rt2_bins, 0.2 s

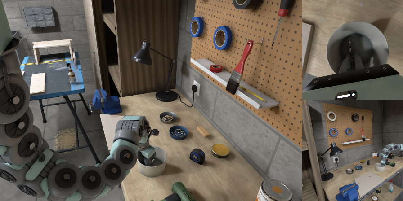R 529 254 18, 15 8 -99, 50 -87 0, 16. Base. Camera 294 -482 826, 29 82 -50, 94 -33 0

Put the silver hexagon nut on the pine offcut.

0 128 128 128 128 128 128 255 128 128 128
